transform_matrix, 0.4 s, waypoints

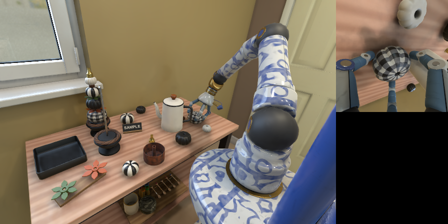R 487 -216 797, 16 41 -90, 31 84 44, 88, tips 0 -52 147, 45 26 147, -45 26 147. Base. Camera -49 442 1258, 68 -56 -47, -62 -78 4
matrix: -0.936 0.315 0.158 0.487 0.352 0.842 0.408 -0.216 -0.005 0.437 -0.899 0.797; gripper: 0.088; thumb: 0.000 -0.052 0.147; index: 0.045 0.026 0.147; middle: -0.045 0.026 0.147
base: 0.000 0.000 0.000

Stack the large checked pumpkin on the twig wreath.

matrix: -0.936 0.314 0.160 0.488 0.353 0.841 0.410 -0.216 -0.005 0.440 -0.898 0.796; gripper: 0.066; thumb: 0.000 -0.032 0.144; index: 0.019 0.011 0.141; middle: -0.018 0.010 0.141
base: 0.000 -0.001 0.000
